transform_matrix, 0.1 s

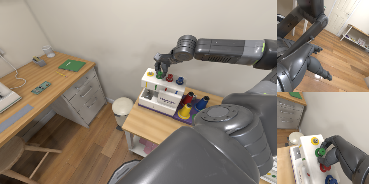R 360 -438 1022, -1 0 -100, 95 -30 -1, 32, tips 15 24 124, 24 70 125, 6 71 125, -10 41 60, -22 40 54. L -83 334 539, -77 44 -47, 51 86 -3, 96, tips 15 12 123, 21 -106 124, 4 -106 125, -13 -107 122, -28 -104 102. Base. Head -37 49. Camera 57 -49 1419, 51 -40 -76, -61 -80 1
right matrix: 0.305 0.952 -0.011 0.360 0.952 -0.305 -0.002 -0.438 -0.005 -0.009 -1.000 1.022; gripper: 0.032; thumb: 0.015 0.024 0.124; index: 0.024 0.070 0.125; middle: 0.006 0.071 0.125; ring: -0.010 0.041 0.060; little: -0.022 0.040 0.054
left matrix: -0.391 0.507 -0.768 -0.083 0.256 0.862 0.438 0.334 0.884 -0.025 -0.467 0.539; gripper: 0.096; thumb: 0.015 0.012 0.123; index: 0.021 -0.106 0.124; middle: 0.004 -0.106 0.125; ring: -0.013 -0.107 0.122; little: -0.028 -0.104 0.102
base: 0.000 0.000 0.000
head: -0.650 0.851

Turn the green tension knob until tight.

right matrix: -0.068 0.998 -0.005 0.361 0.998 0.068 0.002 -0.439 0.003 -0.005 -1.000 1.022; gripper: 0.033; thumb: 0.015 0.023 0.124; index: 0.024 0.071 0.125; middle: 0.006 0.070 0.125; ring: -0.010 0.041 0.062; little: -0.021 0.040 0.058
left matrix: -0.391 0.507 -0.768 -0.083 0.257 0.862 0.438 0.334 0.884 -0.026 -0.467 0.539
